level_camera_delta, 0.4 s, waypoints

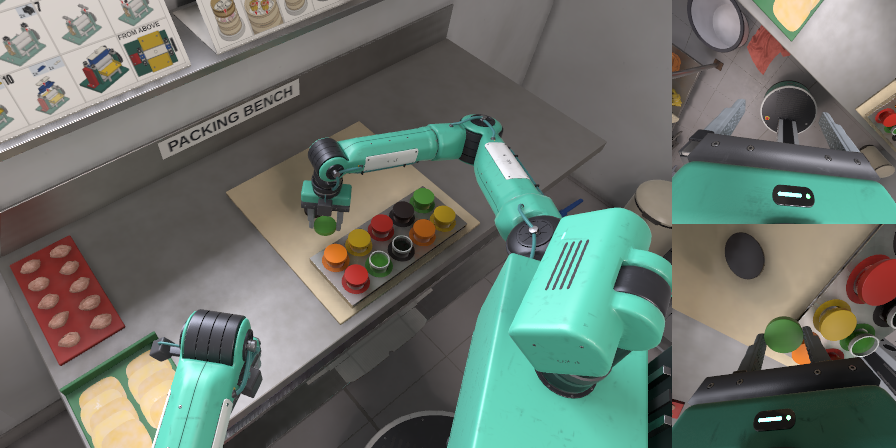R 2 993 754, -2 100 -6, 100 1 -9, 54. L -133 822 277, 0 100 0, 35 0 94, 110. Base. Camera 1083, 2 80 60, 100 -3 0

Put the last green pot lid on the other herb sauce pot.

R591488449492500500491 L500500500 B500500500
